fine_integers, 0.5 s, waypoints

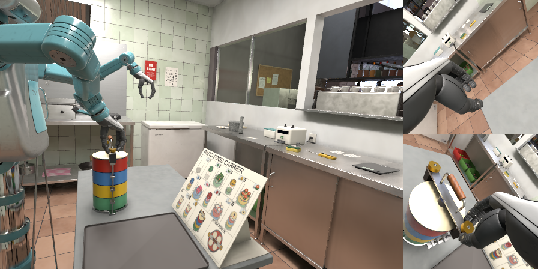R 376 -146 1054, -1 -1 -100, 89 45 -2, 26, tips 15 26 124, 24 67 125, 6 67 125. L 598 250 1258, 0 0 -100, -100 0 0, 28, tips 15 -25 125, 21 -68 126, 4 -69 125. Base. Camera 274 -1104 1279, 45 88 -16, 89 -45 6
37604,-14644,105444,-16496,-26668,242,2614,1495,2593,12425,2389,6666,12539,631,6747,12531,59796,24953,125757,-22177,22234,-2,2822,1453,-2516,12454,2069,-6824,12558,417,-6852,12547,0,0,0

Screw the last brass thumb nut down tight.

37795,-14511,105580,-15198,-27477,52,572,1603,3983,12088,2300,5927,12413,629,6056,12319,59819,25021,125754,-22181,22231,4,2838,1468,-2475,12454,2066,-6830,12556,421,-6872,12545,-18,-12,1
